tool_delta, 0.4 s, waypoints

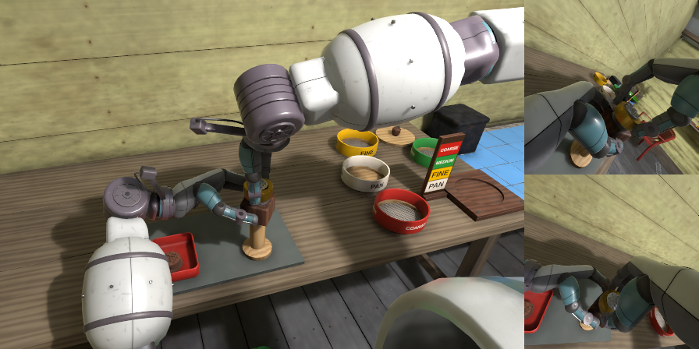R -6 427 570, -1 100 0, 6 0 100, 49, tips 21 22 153, 30 91 154, 6 92 154. L -7 485 572, 92 26 -30, -31 -1 -95, 52, tips 22 -21 153, 30 -93 154, 6 -94 154. Base. Camera 622, 1 58 82, 100 -1 0

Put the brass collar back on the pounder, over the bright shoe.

R498503501498499599485t502532492i499480495m500489497 L500500499500500500485t503468493i499521495m501512497 B500500500
